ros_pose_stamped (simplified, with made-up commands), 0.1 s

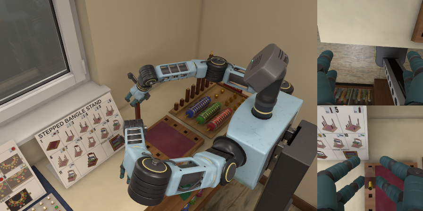R 610 59 312, 45 -3 -89, -6 -100 0, 30, tips 19 -23 131, 19 23 131, -19 15 129, -19 -15 129. L 368 301 256, 0 0 -100, 0 -100 0, 112, tips 19 66 131, 19 -66 131, -19 -66 131, -19 66 131. Base. Camera -126 751 1174, 48 -57 -66, -76 -65 0
right_pose: {position: {x: 0.6101, y: 0.0589, z: 0.3116}, orientation: {x: 0.972, y: -0.030, z: 0.234, w: 0.009}}
right_gripper: {position: 0.0295}
right_thumb: {thumb_x: 0.0186, thumb_y: -0.0228, thumb_z: 0.1311}
right_index: {index_x: 0.0186, index_y: 0.0229, index_z: 0.1313}
right_middle: {middle_x: -0.0186, middle_y: 0.0146, middle_z: 0.1294}
right_ring: {ring_x: -0.0186, ring_y: -0.0147, ring_z: 0.1294}
left_pose: {position: {x: 0.3679, y: 0.3009, z: 0.2558}, orientation: {x: 1.000, y: 0.000, z: -0.001, w: 0.001}}
left_gripper: {position: 0.1117}
left_thumb: {thumb_x: 0.0186, thumb_y: 0.0661, thumb_z: 0.1310}
left_index: {index_x: 0.0186, index_y: -0.0662, index_z: 0.1310}
left_middle: {middle_x: -0.0186, middle_y: -0.0662, middle_z: 0.1310}
left_ring: {ring_x: -0.0186, ring_y: 0.0662, ring_z: 0.1310}
base: {forward: 0.0000, left: 0.0000, turn_left: 0.000}

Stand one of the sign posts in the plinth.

right_pose: {position: {x: 0.6107, y: 0.0566, z: 0.3114}, orientation: {x: 0.972, y: -0.030, z: 0.233, w: 0.009}}
right_gripper: {position: 0.0298}
right_thumb: {thumb_x: 0.0186, thumb_y: -0.0231, thumb_z: 0.1314}
right_index: {index_x: 0.0186, index_y: 0.0232, index_z: 0.1313}
right_middle: {middle_x: -0.0186, middle_y: 0.0033, middle_z: 0.1246}
right_ring: {ring_x: -0.0186, ring_y: -0.0033, ring_z: 0.1246}
left_pose: {position: {x: 0.3678, y: 0.3006, z: 0.2559}, orientation: {x: 1.000, y: 0.000, z: -0.001, w: 0.001}}
